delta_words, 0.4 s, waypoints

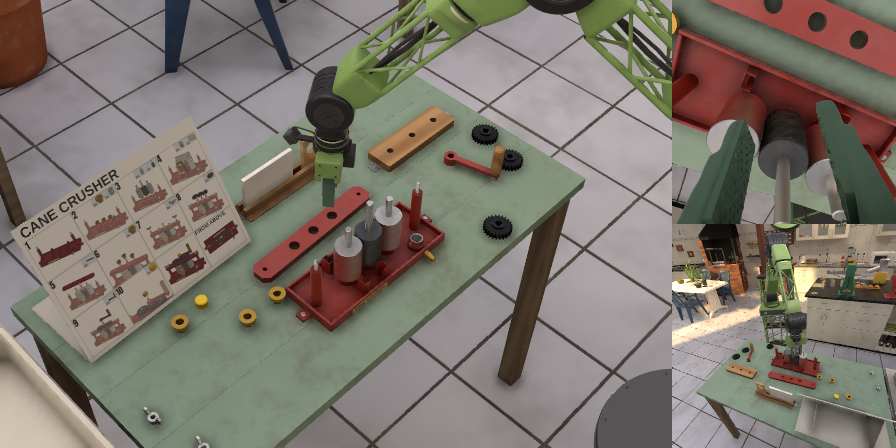R -3 1316 1262, -2 100 0, 11 1 99, 44. Base. Camera 1499, 0 74 67, 100 -1 0

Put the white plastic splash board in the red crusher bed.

R left 55 down 25 away 110 ccw 28 tipleft 2 B500500500
